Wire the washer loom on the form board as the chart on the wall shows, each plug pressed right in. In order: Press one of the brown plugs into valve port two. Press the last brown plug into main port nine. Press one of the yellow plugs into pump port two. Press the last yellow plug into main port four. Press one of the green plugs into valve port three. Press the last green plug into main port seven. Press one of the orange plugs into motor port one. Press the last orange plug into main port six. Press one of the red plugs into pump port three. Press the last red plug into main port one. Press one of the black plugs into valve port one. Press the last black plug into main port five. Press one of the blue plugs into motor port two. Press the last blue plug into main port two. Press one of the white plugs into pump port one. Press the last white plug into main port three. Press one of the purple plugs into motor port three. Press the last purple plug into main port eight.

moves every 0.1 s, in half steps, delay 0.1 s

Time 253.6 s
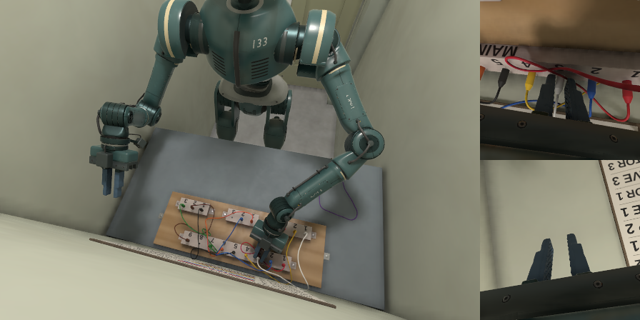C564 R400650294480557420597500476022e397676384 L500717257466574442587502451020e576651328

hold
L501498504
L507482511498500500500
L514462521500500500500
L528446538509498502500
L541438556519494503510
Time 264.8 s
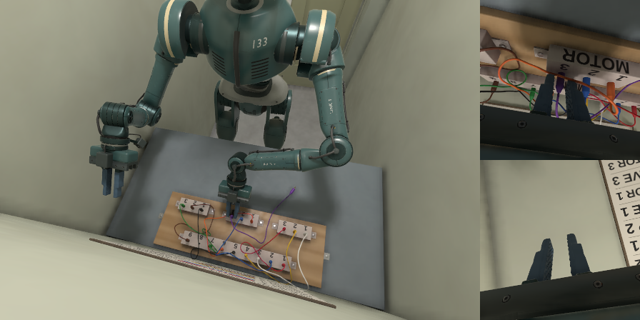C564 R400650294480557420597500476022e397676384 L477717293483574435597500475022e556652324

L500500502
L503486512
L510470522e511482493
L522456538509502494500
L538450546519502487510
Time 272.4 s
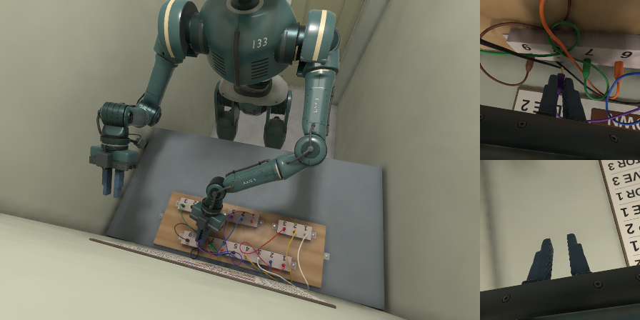C564 R400650294480557420597500476022e397676384 L450711270464568436588500452009e538650323

L502502501
L502504501502500501500
L500514502
L498522500
L496518501
L494508500
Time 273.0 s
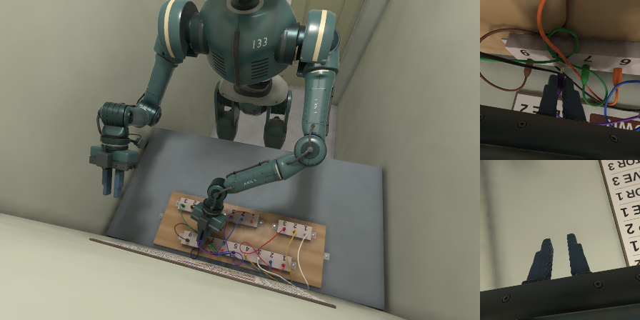C564 R400650294480557420597500476022e397676384 L450713270464569437588502452009e538652324

L492500500
L490500500
L492500500
L494502500
L497502497
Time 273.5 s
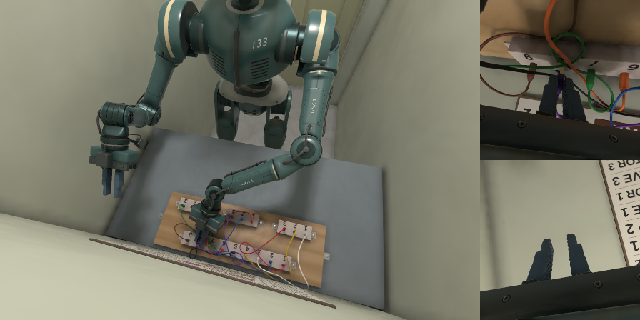C564 R400650294480557420597500476022e397676384 L448714270464569437587501452009e535652325

L499504494
L500508498
L500510502502500500500
L502510501
L502508501
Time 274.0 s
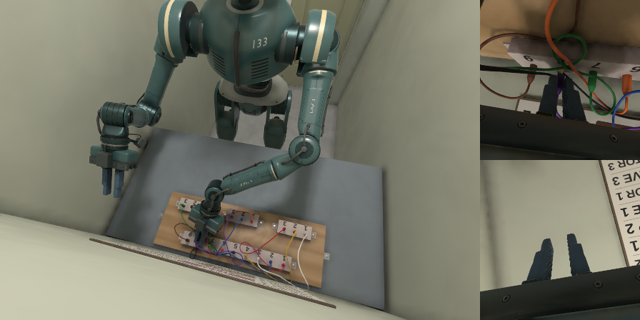C564 R400650294480557420597500476022e397676384 L447716270464569437588502452009e534653325

hold
L502506501501500498500
hold
hold
L502512501
L504520501503500497500
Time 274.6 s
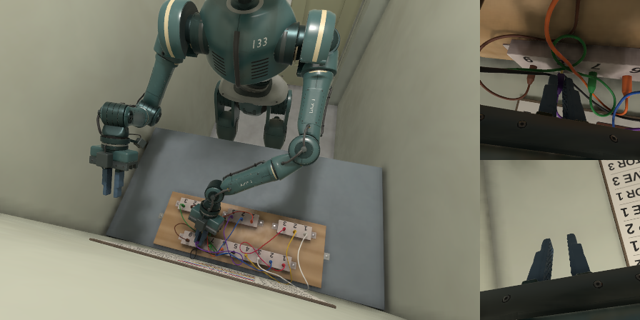C564 R400650294480557420597500476022e397676384 L447716270464569437587501451009e534653325

L505526503
L507534502505498497500
L509540504507498494500
L510540506509498494500
L512546505
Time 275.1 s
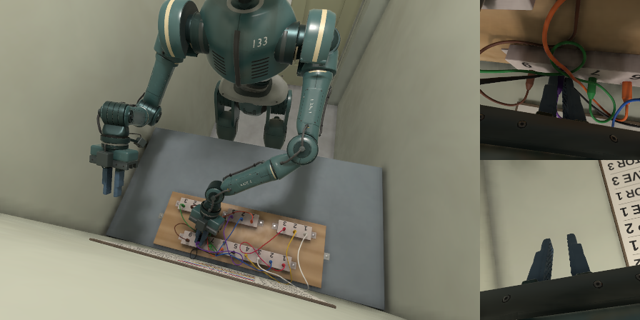C564 R400650295480557420597500476022e397676384 L447718270464569437588501452009e533654326

L512552505511498493500
hold
hold
L512552505512500491500
hold
hold
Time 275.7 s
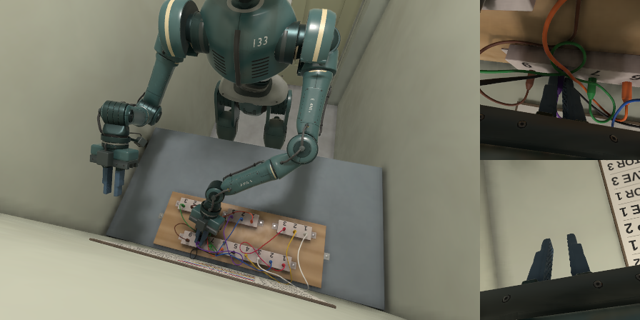C564 R400650295480557420597500476022e397676384 L447718270464569437588502452009e533655326

L509540504509498494500e493502504
L507528502507500496500e498498500
L504518501503500497500
L502510501502500500500
L502504500
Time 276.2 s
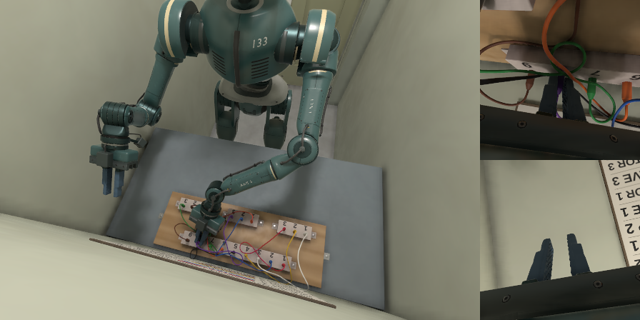C564 R400650295480557420597500476022e397676384 L447718270464569437588502452009e534654326

L500498500500500500500
hold
hold
L500498500500500500513
hold
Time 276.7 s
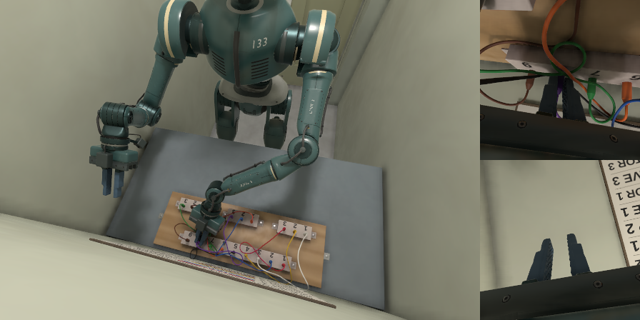C564 R400650294480557420597500476022e397676384 L447718270464569437588502452009e534654326

hold
hold
L502498501
L507484513
L515464525
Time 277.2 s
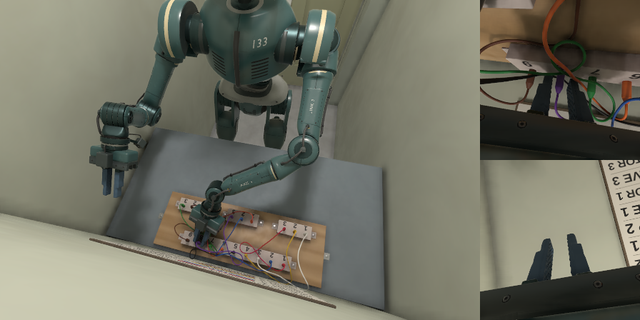C564 R400650294480557420597500476022e397676384 L448717270464569437588502452022e534654326

L522442540e547472482
L527428549500500500508e548464480
L523418550e541458482
L518414547
L514412546
